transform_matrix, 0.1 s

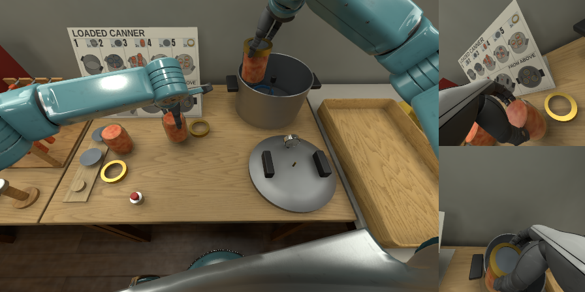R 607 -221 1084, 23 24 -94, 72 -70 -1, 69, tips 15 4 124, 24 88 126, 6 88 125. L 559 45 918, 1 0 -100, -92 -38 0, 60, tips 15 -8 125, 24 -83 125, 6 -83 125. Base. Camera 150 -15 1322, 55 -12 -82, -21 -98 0
right matrix: 0.660 0.716 0.228 0.607 0.673 -0.699 0.244 -0.221 0.334 -0.007 -0.943 1.084; gripper: 0.069; thumb: 0.015 0.004 0.124; index: 0.024 0.088 0.126; middle: 0.006 0.088 0.125
left matrix: 0.383 -0.924 0.005 0.559 -0.924 -0.383 -0.003 0.045 0.005 -0.004 -1.000 0.918; gripper: 0.060; thumb: 0.015 -0.008 0.125; index: 0.024 -0.083 0.125; middle: 0.006 -0.083 0.125
base: 0.000 0.000 0.000

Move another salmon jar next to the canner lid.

right matrix: 0.720 0.645 0.257 0.641 0.610 -0.764 0.211 -0.256 0.332 0.005 -0.943 1.086; gripper: 0.054; thumb: 0.016 0.029 0.122; index: 0.023 0.076 0.126; middle: 0.006 0.075 0.123
left matrix: 0.381 -0.925 0.003 0.511 -0.925 -0.381 -0.001 0.013 0.003 -0.003 -1.000 0.920; gripper: 0.045; thumb: 0.016 -0.033 0.122; index: 0.023 -0.070 0.124; middle: 0.006 -0.070 0.122
